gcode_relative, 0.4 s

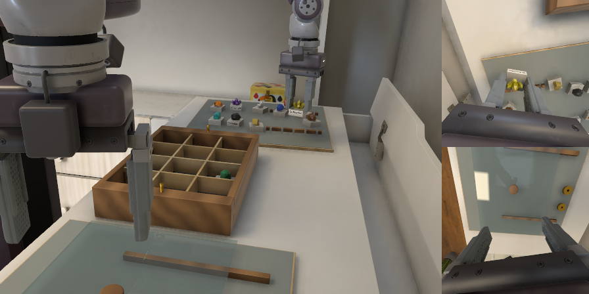R 341 -480 172, 0 0 -100, 96 27 0, 94. L 503 211 104, 1 0 -100, -96 29 -1, 35. Base. Camera 519 -747 361, -19 91 -37, 98 22 2

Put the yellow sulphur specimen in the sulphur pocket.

T1 G91 G1 X0.0 Y-0.4 Z-0.2
T2 G91 G1 X-46.7 Y-93.4 Z3.2 A0.3 B0.0 C-18.4 S0.1
